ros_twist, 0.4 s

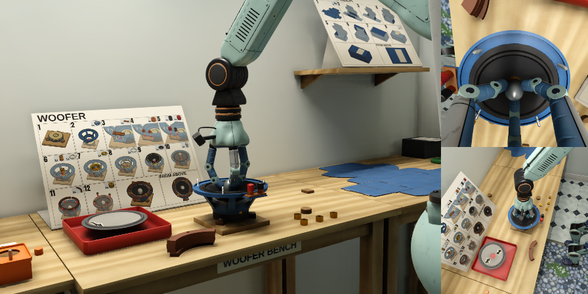R 474 145 94, 0 0 -100, 92 -39 1, 25, tips 0 -21 146, 18 10 146, -18 10 146. Base. Camera -349 746 321, 81 -57 -14, -58 -82 -3

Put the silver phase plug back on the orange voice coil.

twist: {linear: {x: -0.001, y: 0.001, z: 0.000}, angular: {x: 0.00, y: 0.00, z: -2.04}}
gripper: {position: 0.011}
thumb: {thumb_x: 0.000, thumb_y: 0.000, thumb_z: 0.000}
index: {index_x: 0.000, index_y: 0.000, index_z: 0.000}
middle: {middle_x: 0.000, middle_y: 0.000, middle_z: 0.000}
cmd_vel: {linear: {x: 0.000, y: 0.000}, angular: {z: 0.000}}
